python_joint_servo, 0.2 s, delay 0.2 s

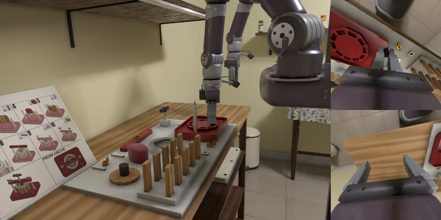R joints 43 23 21 107 0 29 -43, 323 -433 1029, 0 0 -100, 0 100 0, 94. L joints -31 32 21 120 -3 7 53, 318 33 951, 1 0 -100, -31 95 0, 16. Torso joints 814. Base. Camera 80 936 1222, 42 -88 -24, -91 -42 -5
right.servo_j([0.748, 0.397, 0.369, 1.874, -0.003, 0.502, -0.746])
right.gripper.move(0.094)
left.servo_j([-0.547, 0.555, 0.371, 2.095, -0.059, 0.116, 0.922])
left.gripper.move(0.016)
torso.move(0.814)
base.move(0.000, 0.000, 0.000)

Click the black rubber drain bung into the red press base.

right.servo_j([0.748, 0.396, 0.369, 1.874, -0.002, 0.503, -0.747])
left.servo_j([-0.767, 0.661, 0.283, 1.879, 0.001, 0.312, 1.081])
left.gripper.move(0.000)
base.move(0.000, 0.000, -0.001)
